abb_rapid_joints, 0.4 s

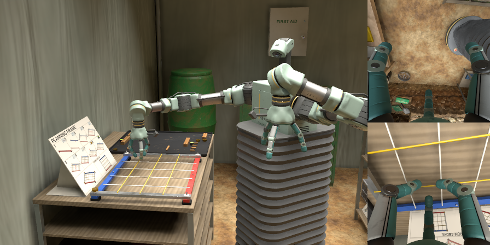R joints 78 40 -74 58 -139 113 140, 609 -381 92, -1 0 -100, 94 34 -1, 33, tips 0 -25 147, 21 12 147, -22 13 147. L joints 119 72 -90 108 -132 148 -111, 381 415 328, 0 0 -100, 0 -100 0, 142, tips 0 82 147, 71 -41 147, -71 -41 147. Torso joints 357. Base. Camera 1180 1374 743, -41 -88 -26, -90 43 -2
T_ROB_R: MoveAbsJ [77.7,40.3,-73.6,58.5,-139.4,113.0,139.9], vmax, fine, tool0;
T_ROB_R: g_MoveTo 33.4;
T_ROB_R: Set_thumb [0.0,-24.7,146.7];
T_ROB_R: Set_index [21.3,12.2,147.0];
T_ROB_R: Set_middle [-21.5,12.6,146.6];
T_ROB_L: MoveAbsJ [118.9,72.0,-90.3,107.8,-132.3,147.8,-110.6], vmax, fine, tool0;
T_ROB_L: g_MoveTo 142.1;
T_ROB_L: Set_thumb [0.0,82.0,146.6];
T_ROB_L: Set_index [71.1,-41.1,146.5];
T_ROB_L: Set_middle [-71.1,-41.0,146.5];
Set_torso [357.5];
Set_base [0.0,0.0,0.0];

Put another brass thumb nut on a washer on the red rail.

T_ROB_R: MoveAbsJ [77.8,39.9,-73.7,57.7,-139.4,112.9,139.6], vmax, fine, tool0;
T_ROB_R: g_MoveTo 33.7;
T_ROB_R: Set_thumb [0.0,-24.9,147.1];
T_ROB_R: Set_index [21.2,12.2,147.0];
T_ROB_R: Set_middle [-21.9,12.6,146.7];
T_ROB_L: MoveAbsJ [118.6,71.8,-90.4,107.4,-132.3,147.6,-110.7], vmax, fine, tool0;
Set_base [-73.2,-55.8,0.0];
